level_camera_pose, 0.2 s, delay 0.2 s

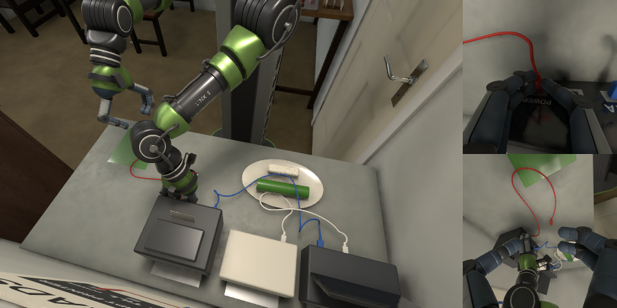R -251 434 395, 23 94 -23, 57 6 82, 49, tips 0 -34 131, 12 33 132, -12 33 132. L -148 587 234, -21 98 -4, 91 18 -39, 4, tips 0 10 145, 12 -12 147, -12 -11 148. Base. Camera 635, 0 83 55, 100 0 0
R437608349523594477557506582049t500500500i500500500m500500500 L463647309479598496591518461004t500500500i500500500m500500500 B500500500

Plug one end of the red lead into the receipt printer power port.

R450628347510599490562502579041t500504498i500496498m500496499 L464643309473596499591525466028t500513500i500490499m500489499
